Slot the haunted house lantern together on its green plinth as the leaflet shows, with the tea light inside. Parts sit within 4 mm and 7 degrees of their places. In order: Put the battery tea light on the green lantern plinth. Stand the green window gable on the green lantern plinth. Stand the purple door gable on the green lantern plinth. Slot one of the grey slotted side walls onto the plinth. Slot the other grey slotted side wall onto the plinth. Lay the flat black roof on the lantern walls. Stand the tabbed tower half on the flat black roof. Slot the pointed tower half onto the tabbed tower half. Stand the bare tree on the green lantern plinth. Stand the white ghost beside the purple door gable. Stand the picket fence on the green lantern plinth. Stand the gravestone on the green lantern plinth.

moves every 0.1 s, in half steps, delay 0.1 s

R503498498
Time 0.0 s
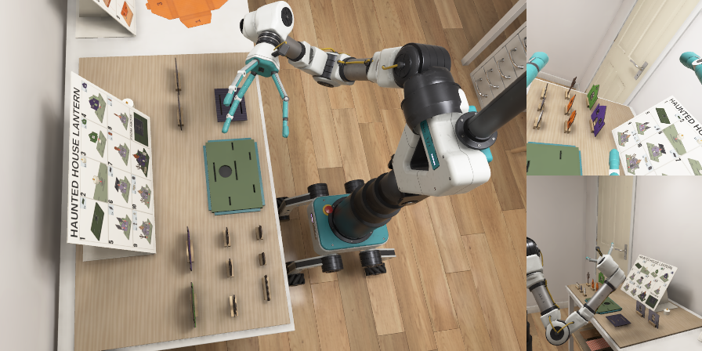C569 R517716364476508403403498524175t500404700i583548700m417548700e591777446

B505500500
B517500500
B530500500
B534500500
B526500500
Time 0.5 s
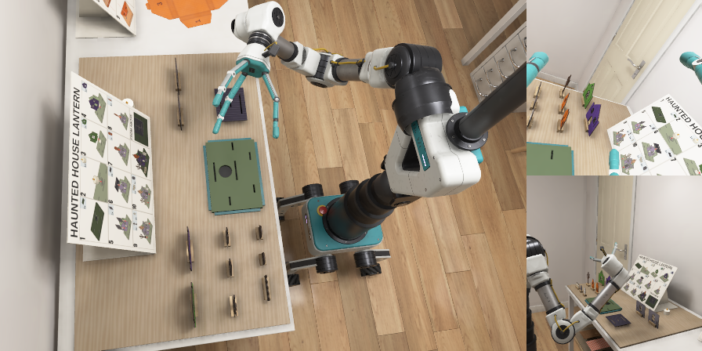C569 R509716363476508403403498524175t500404700i583548700m417548700e585777445

hold
hold
hold
hold
hold
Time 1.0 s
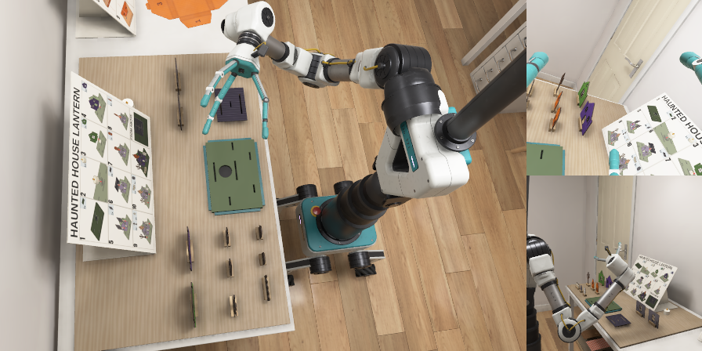C569 R505716362476508403403498524175t500404700i583548700m417548700e579777444

hold
R505472516497500482500t500502500i499499500m501499500
R506444535493502463500t500507500i494497500m506497500
R509410556489504441500t500512500i490494500m510494500
R512394561485506429500t500511500i490495500m510495500
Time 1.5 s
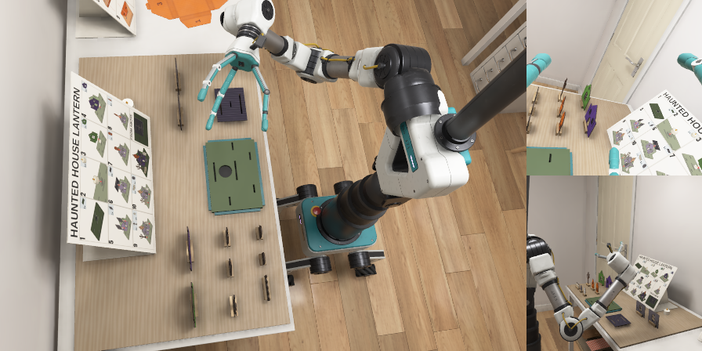C569 R505711366477509403404511524169t500409700i579545700m421545700e577775447

R509386556481508420500t500511500i491495500m509495500
R503390548478512417500t500511500i491495500m509495500
R490402534474516415500t500511500i491494500m509494500
R481416524470518415500t500511500i491494500m509494500
R467438512465520419500t500511500i491494500m509494500
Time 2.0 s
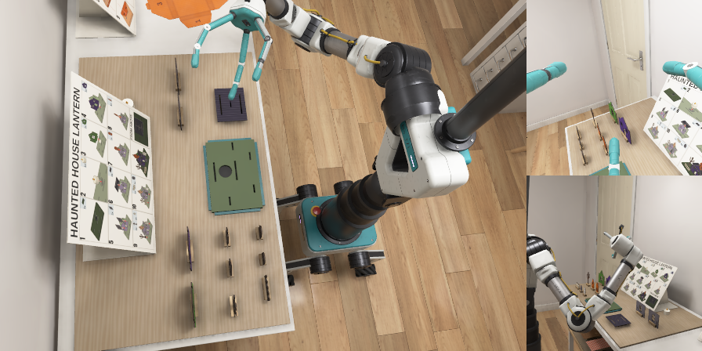C569 R505689377475510404429566525132t500429700i563536700m437536700e571756464

R456456508463522423500t500511500i490495500m510495500
R446474500461522427500t500511500i490495500m510495500
R439488498458524429500t500511500i490495500m510495500
R434504494453526430500t500511500i490494500m510494500
R429514495450526432500t500512500i490494500m510494500
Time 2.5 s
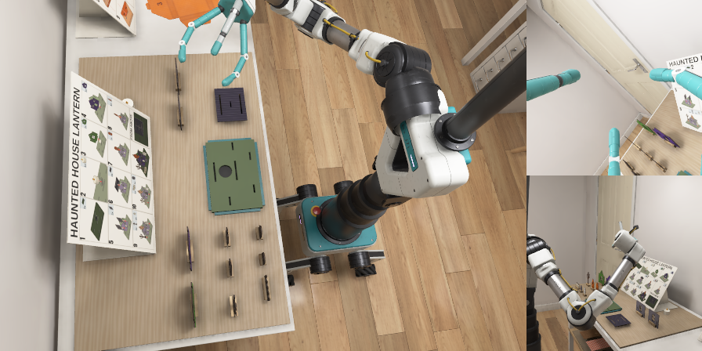C569 R493681379463501407480598508096t500447700i547528700m453528700e571748470

R429524495445526436500t500505500i491495500m509495500
R430530497442526438500t500505500i496497500m504498500
R436534497439528441500t500504499i496498499m504498499
R442534503436528443500t500515498i484491497m516491497
R448534511431528444500t500504499i494497499m506496499
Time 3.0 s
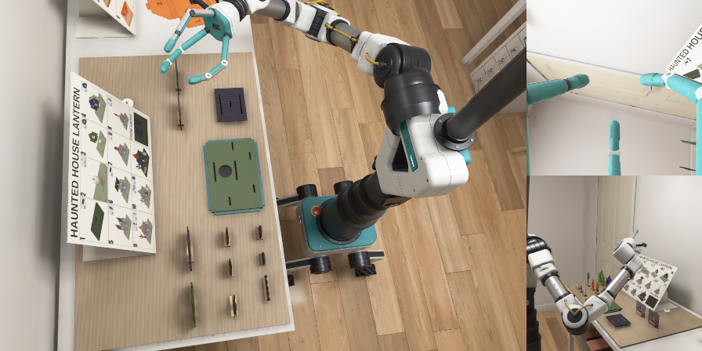C569 R476686379443487419525591467071t500459699i537521699m463521699e577752471

R456530518429528448500t500496501i503502501m497502501
R465524520437526455500
R475514521446522463500
R483510520452518468500i502501500e522340578
R483510525451518467500m499500500e511356556
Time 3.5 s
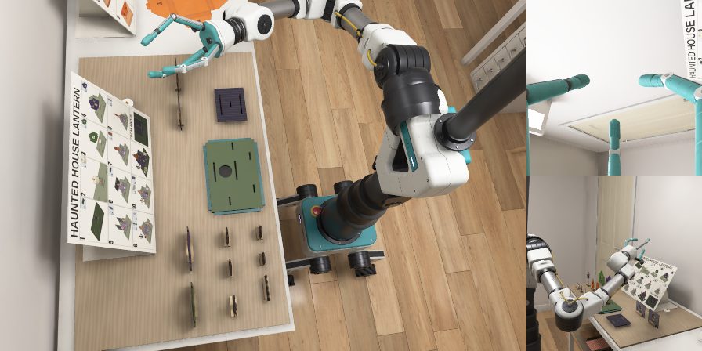C569 R466692385423477440541554427071t500458700i536521700m464521700e585740480

R480516534446522463500e501402529
R477522547438526456500
R476530555433530450500
R478536558435532449500
R483542555439532448500
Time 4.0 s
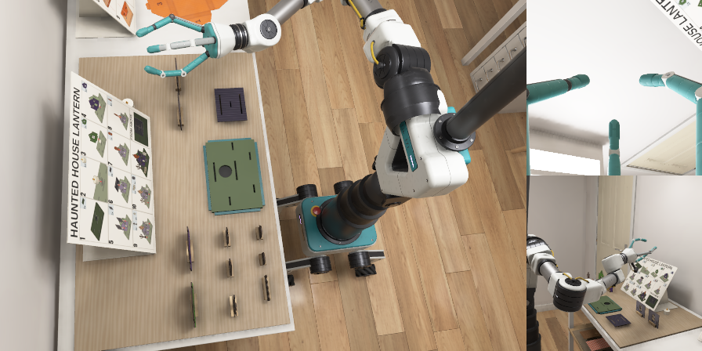C569 R460697395409482463537504407072t500458700i537521700m463521700e586718488

R488548554444532447500
R491556556444532444500
R494568559443536440500
R497578564444540434500
R500584567447544432500
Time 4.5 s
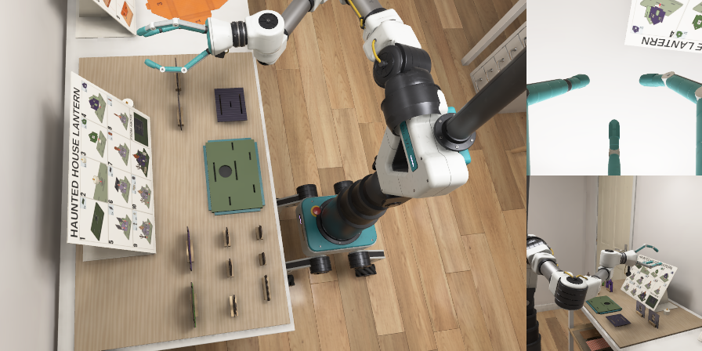C569 R457711410401511488506455411072t500458700i537521700m463521700e585717488

R502584570451546430500
R503578568454544434500
R500568567458544439500
R491560566459544444500
R483556567456548443500
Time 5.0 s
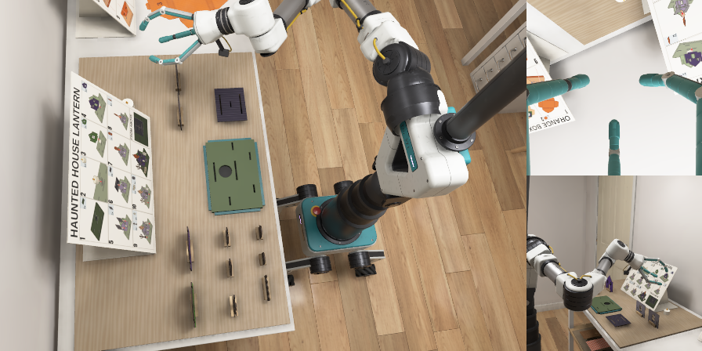C569 R457731427417555506454437438072t500458700i537521700m463521700e578719485

R469556563453550443500
R458558554451552444500
R446560535451552444500
R439564515452552441500
R436566487455552439500
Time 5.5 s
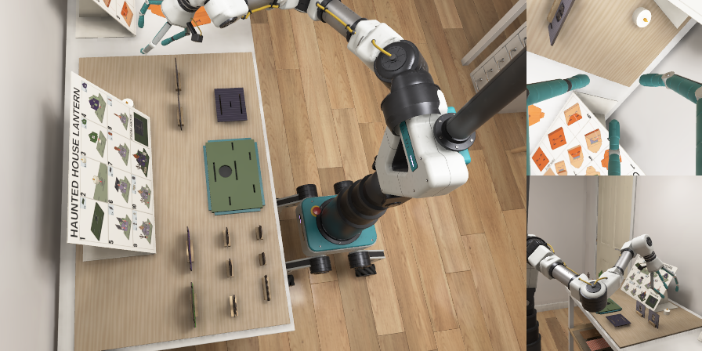C569 R451746439450586505415451484072t500458700i537521700m463521700e561726475

R437566462459548438500e370480387
R447558442469542441500e385452394
R461542434478536447500e403434405
R478524447487526462500e431444429
R491508467493514480500
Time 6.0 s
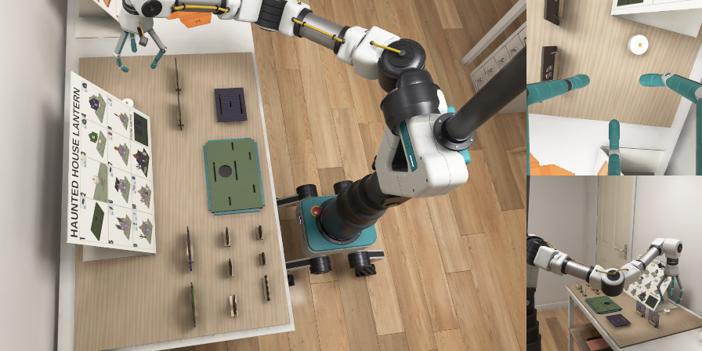C569 R441760429491599490403494522072t500458700i537521700m463521700e535722453

hold
hold
hold
hold
hold
hold
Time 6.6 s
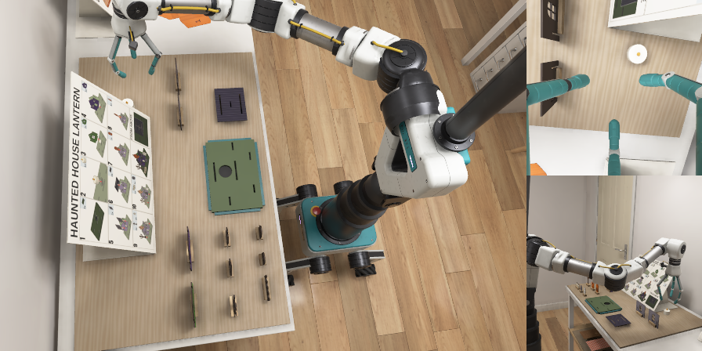C569 R441761426496599488403499525072t500458700i537521700m463521700e531718448

R506494498
hold
hold
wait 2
R491514487
R479532475500498500500
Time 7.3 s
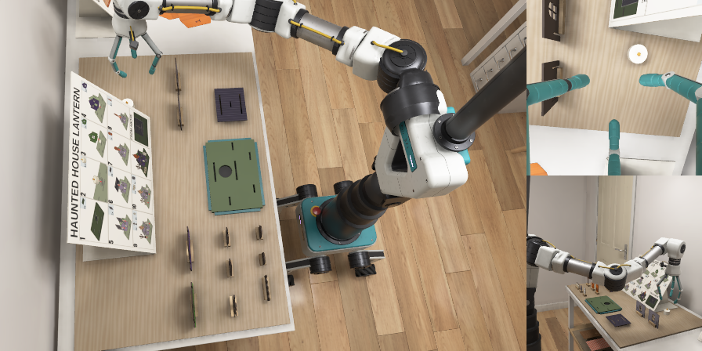C569 R441760426496599488403499525072t500458700i537521700m463521700e531718448

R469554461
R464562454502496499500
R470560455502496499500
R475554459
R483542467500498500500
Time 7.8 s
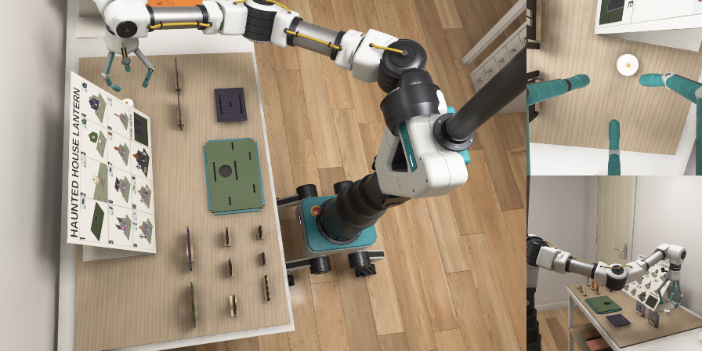C569 R435771419497599488403500523072t500458700i537521700m463521700e527720440

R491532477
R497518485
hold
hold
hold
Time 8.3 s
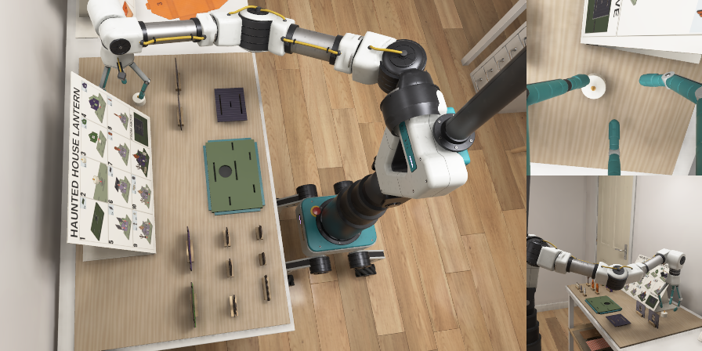C569 R432778415498599488403500522072t500458700i537521700m463521700e525722435

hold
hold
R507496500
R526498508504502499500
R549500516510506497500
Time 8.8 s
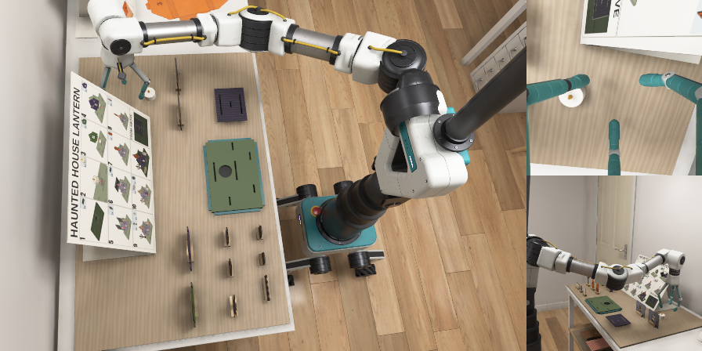C569 R432778415498599488403500523072t500458700i537521700m463521700e525722435

R564500523515508497500
R569500523518510497500e534518552
R560498521513508498500
R547498517510506497500
R529498509
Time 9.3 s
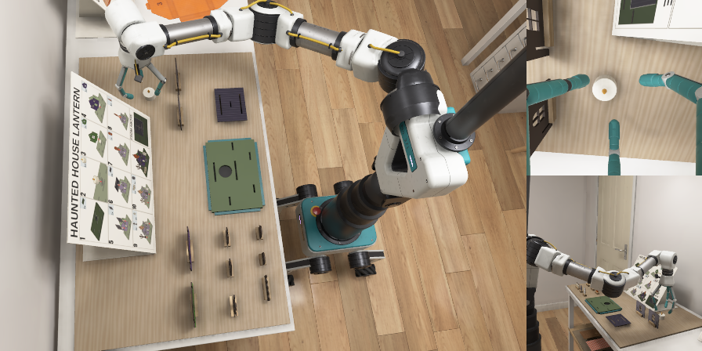C569 R444779420499600499404499528072t500458700i537521700m463521700e532727445

hold
R506498498
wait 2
R502518499t500503500i498498500m502499500
R502536499499498498500t500505500i496497500m504497500
R502546499t500505500m504497500
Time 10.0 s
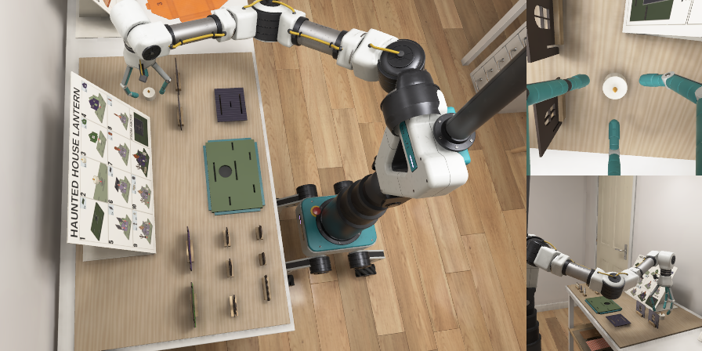C569 R447779421499600500404499529071t500458700i537521700m464521700e534727448

R502540499t500505500i495498500m504497500
R503522498t500506500i495498500m505498500
R503508498t500506500i495498500m505498500
Rt500506500i496497500m505498500
Rt500506500i496497500m505497500
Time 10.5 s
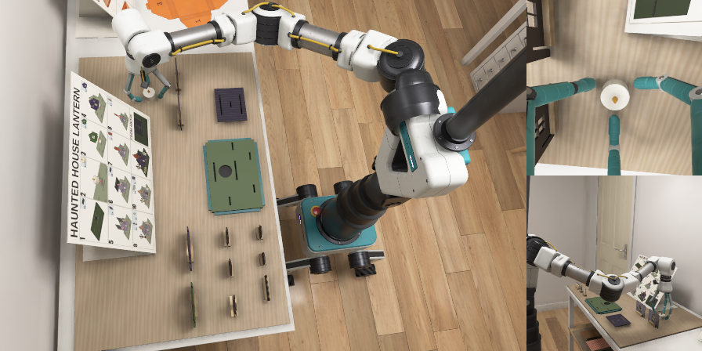C569 R447787421500600500404501528054t500468700i529517700m471517700e534730447

Rt500506500i496497500m505497500
Rt500506500i495497500m505497500
Rt500506500i495498500m505497500
Rt500506500i495498500m505497500
Rt500506500i495497500m505497500
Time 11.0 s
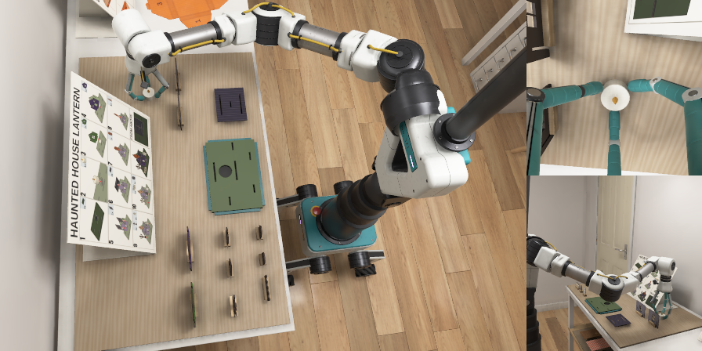C569 R447787421500600500404500528036t500478700i522513700m478513700e534730447

Rt500503499i497497499m504498499
Rt500508497i490494496m510494496
Rt500513495i483490494m517490494
Rt500514495i482490493m518489493
hold
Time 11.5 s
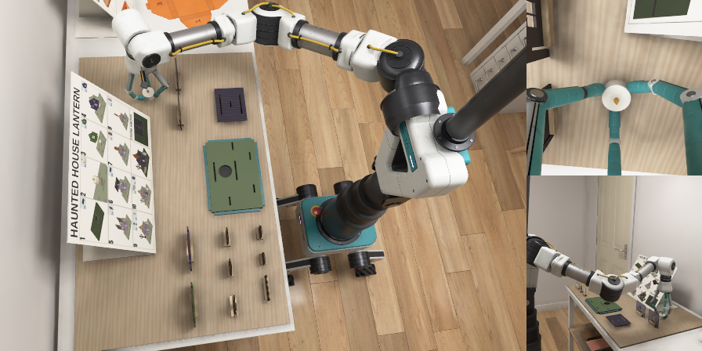C569 R447787421500600500404500528031t500481699i521512699m481512699e534730447

Ri482489494
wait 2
R503474498
R503450498
R506414495500496500500e489456508
R515394487500492500500e491428522
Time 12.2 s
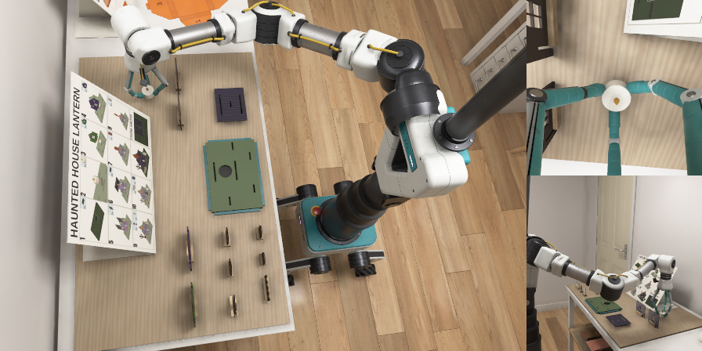C569 R447783421500600500404500528031t500481699i520512699m480511699e534729447

R541396458500488500500e504416539
R571414428500486500500e514422547
R596442404500484500500e519446543
R606462395499484498500e518456534
R608476391499482498500e515470524
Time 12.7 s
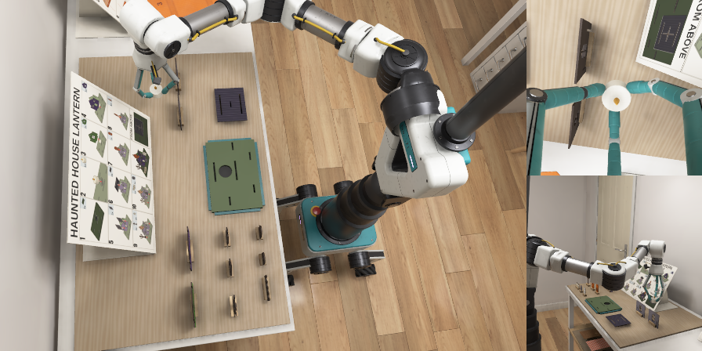C569 R458765409499600500402499519031t500481699i520512699m481511699e535715455

R610482389499480498500e506480511
R611488388499478498500e501494502
R610492389499480498500m518491494e495486496
R610498389499480498500e490486490
R610506389499480498500e484492482
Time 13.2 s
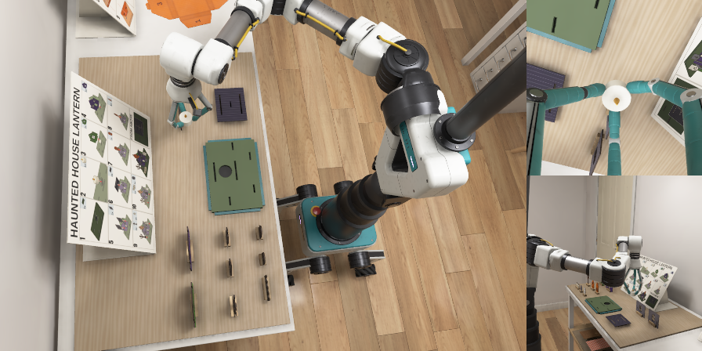C569 R481762386499600500400499505031t500481699i520512699m481512699e537710458

R607518392499480498500
R601532398499482498500
R589548412499486498500
R575560427499488498500
R554568448499490498500
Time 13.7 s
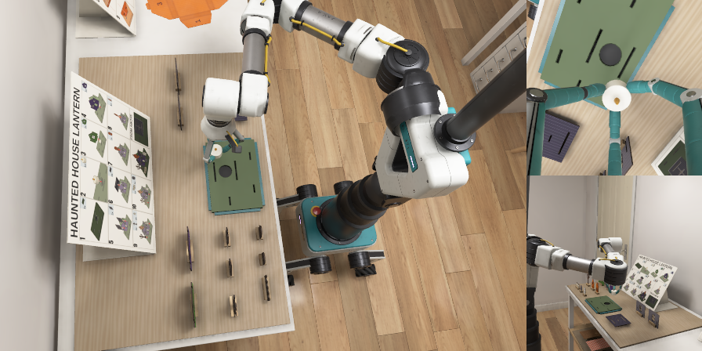C569 R502768365499600500400499492031t500481699i521512699m481512699e532711451

R534568465
R519558481499496498500
R508546491
R505528496
hold
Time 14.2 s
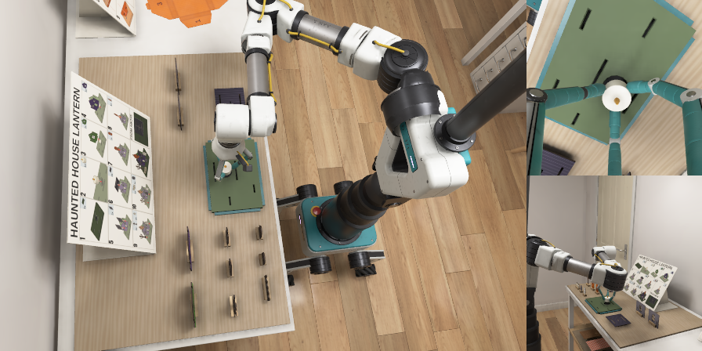C569 R508781360500600500401500487031t500481699i521512699m481512699e531719447

hold
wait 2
Rt500512497i482490494m518489494
hold
R502498499
hold
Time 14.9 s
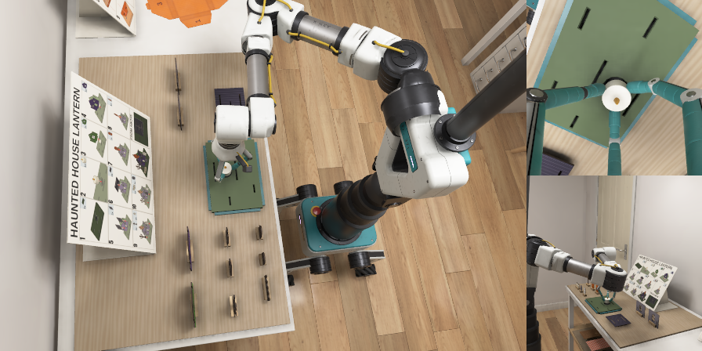C569 R508783360500600500401500487031t500481699i520512699m481512699e531720448

hold
R502500499501500502500
hold
R504504499
R504506499501500502500
R504510499
R502510499
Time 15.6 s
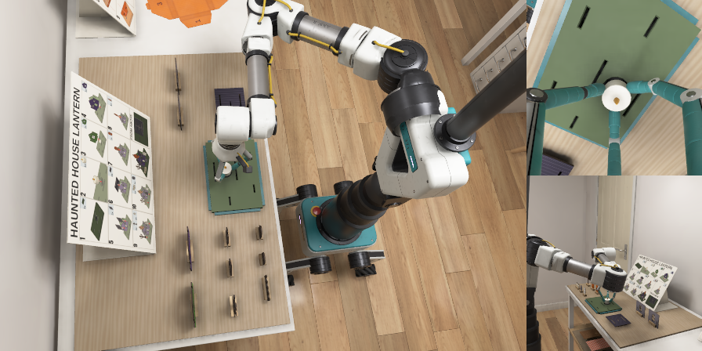C569 R508784360500600500401500487031t500481699i520512699m481512699e531721448

R500510497
R500512497
R503512498
R503508498
hold
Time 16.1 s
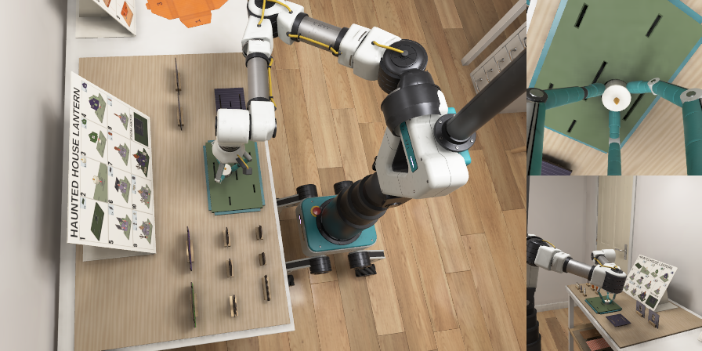C569 R508786360499600500401499487031t500481699i520512699m481512699e532722447

R502500499
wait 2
Rt500507498i489494497m511494497
R502498499t500501500i498499500m502499500
Rt500499500i501500500m499500500
Rt500499500i501501500m499501500
Rt500498500i502501500m498501500
Rt500498500i502501500m498501500
Rt500491500i507504500m493504500
Ri508504500m493504500
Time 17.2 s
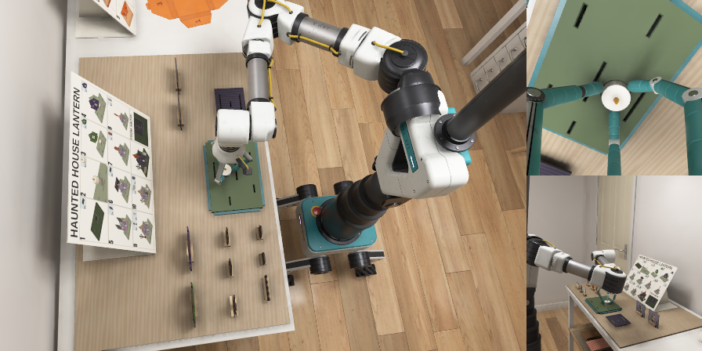C569 R508787360499600500401499487037t500477699i523513699m478513699e532722448

Rt500493500i507504500m493504500
Rt500498500i505503500
R502496499
R502486499i500500501m501500500e505494504
R502474499i497498500m503498500e510488503
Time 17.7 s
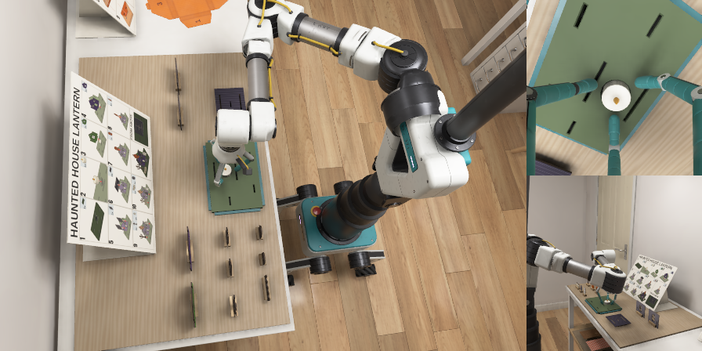C569 R508787360499600500401499487056t500469699i532518699m470517699e532722448

R503460498i496498500e513478501
R503448498t500502500e514470499
R503438498t500508498i492495498m508495498e514464499
R502436499t500500501i498499500m501500500e513460498
R503436498t500497501m499501501e512456499
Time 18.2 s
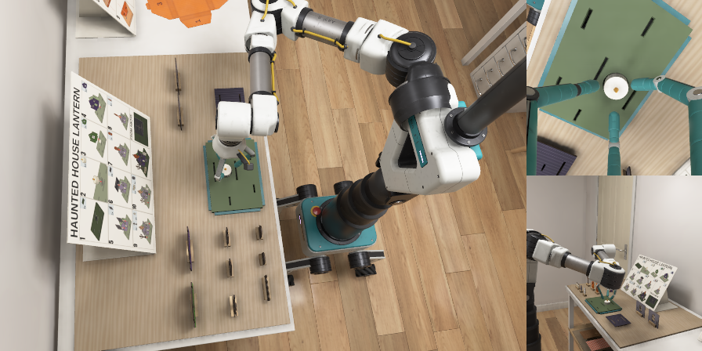C569 R508777360499600500401499488041t500474698i525514698m477513698e534718447

R503444498e513458501
R502444499m498501500e513456501
R502446499e513454501
R500444497e511452502
R500444497e510452500
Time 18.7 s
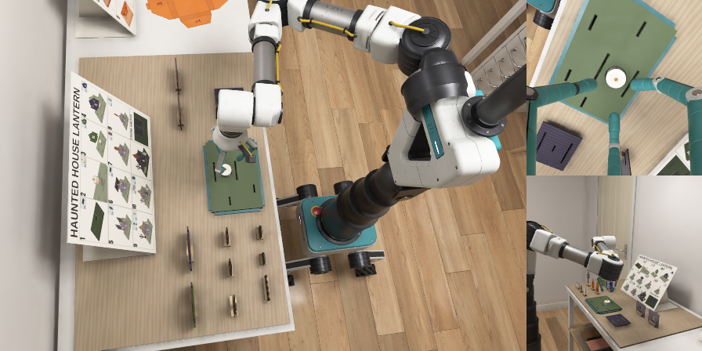C569 R508765360499600500401499487049t500469700i526515699m474515699e536708446

R503444498e508452501
R503442498e508454501
R503442498e508454501
R502444499e508454501
R502444499e508454501
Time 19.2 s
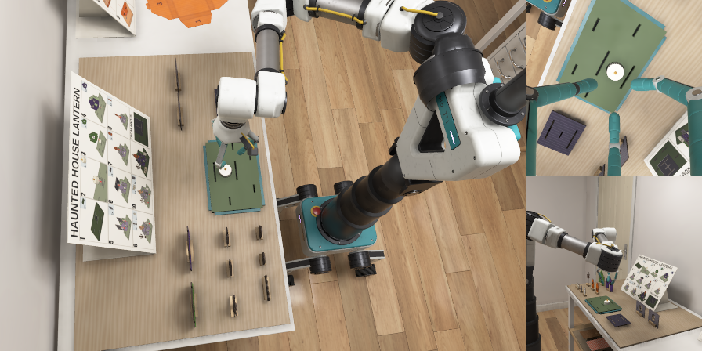C569 R508753360499600500401499487049t500469700i526515699m473516699e537698445

R502444499e508454501
R503442498e506454501
R503446498e506458501
R503448498e506462501
R502450499e507464500
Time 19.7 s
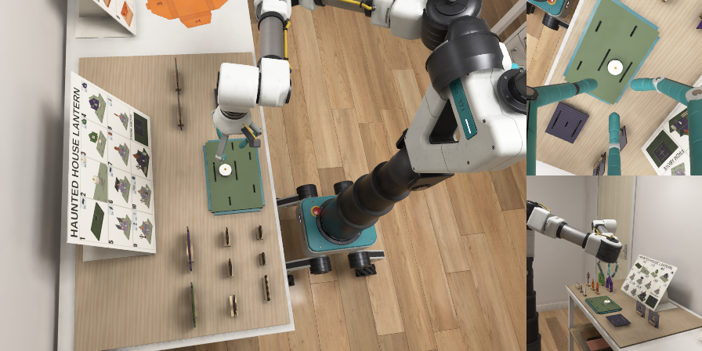C569 R508742360499600500401499487049t500469700i526515699m473516699e538688444

R502454499e508466501
R502464499e510472500
R503478498e508486501
Re507498502
hold
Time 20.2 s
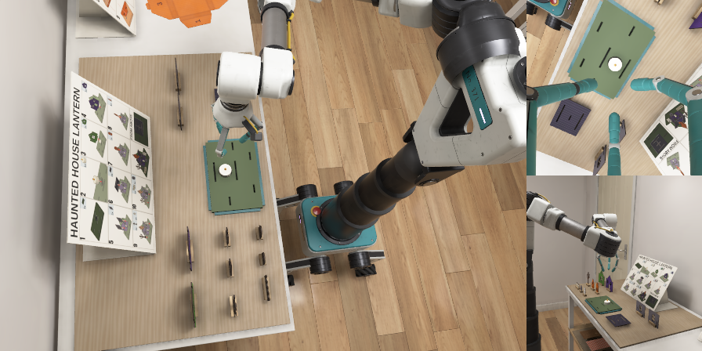C569 R508734360499600500401499487049t500469700i526515699m473516699e539682443

hold
hold
B500501500
B499509500
B497524500
B495540500
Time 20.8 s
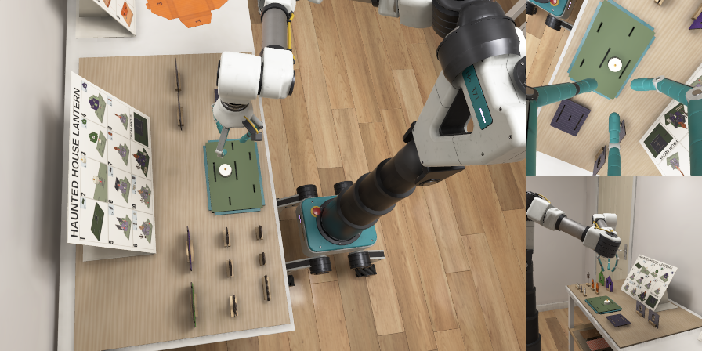C569 R508734359499600500401499487049t500469700i526515699m473516699e540682442

B494551500
B494553500
B494545499
B496530499
B498512500
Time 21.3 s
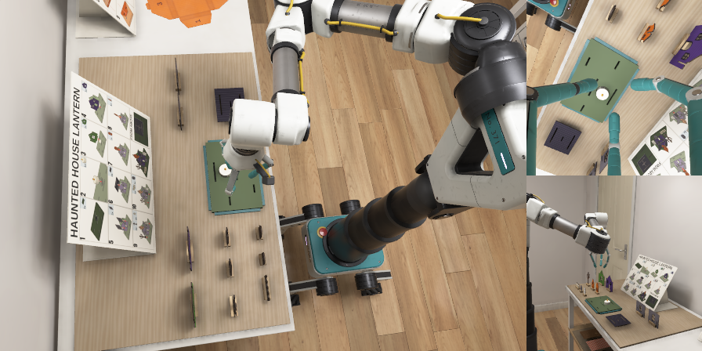C569 R515734333499600501401499487049t500469700i526515699m473516699e545682417

hold
hold
hold
hold
hold
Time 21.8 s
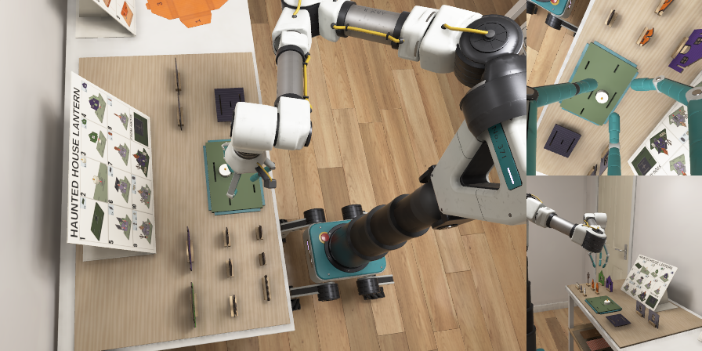C569 R515734335499600500401499488049t500469700i526515699m473516699e547682419

hold
R503496488
hold
hold
hold
